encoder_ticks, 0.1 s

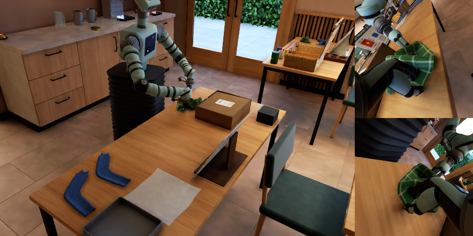R joints 38 46 -50 86 114 -77 -56, 413 -171 12, 0 0 -100, -26 97 0, 23, tips 13 21 104, 18 57 105, 4 56 105. L joints 35 26 -53 97 63 -64 5, 397 -4 12, 0 0 -100, -34 94 0, 23, tips 13 -21 104, 18 -56 105, 3 -56 105. Torso joints 263. Base. Camera 932 -1863 968, -27 82 -50, 94 33 2
2486,2573,1476,3027,3349,1172,1415,23,13,21,104,18,57,105,4,56,105,2447,2347,1440,3148,2766,1317,2108,23,13,-21,104,18,-56,105,3,-56,105,263,0,0,2048

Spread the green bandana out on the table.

2485,2572,1473,3027,3344,1173,1417,15,13,25,104,18,52,105,4,52,105,2449,2343,1439,3141,2766,1317,2107,16,13,-23,104,18,-52,105,3,-51,105,263,0,0,2048
